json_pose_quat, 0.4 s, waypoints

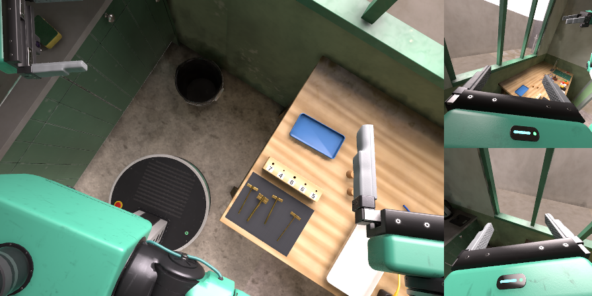R 421 -434 759, 93 20 -29, 27 -94 19, 110. L 441 45 602, 47 -88 -7, -88 -47 2, 110. Camera 324 -252 1017, 7 2 -100, 37 -93 0
{"right": {"position": [0.421, -0.434, 0.759], "rotation": [0.004, -0.786, -0.167, -0.595], "gripper": 0.110}, "left": {"position": [0.441, 0.045, 0.602], "rotation": [0.356, 0.631, -0.371, 0.581], "gripper": 0.110}}

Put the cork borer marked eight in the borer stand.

{"right": {"position": [0.422, -0.434, 0.757], "rotation": [0.003, -0.788, -0.165, -0.593]}, "left": {"position": [0.441, 0.043, 0.601]}}
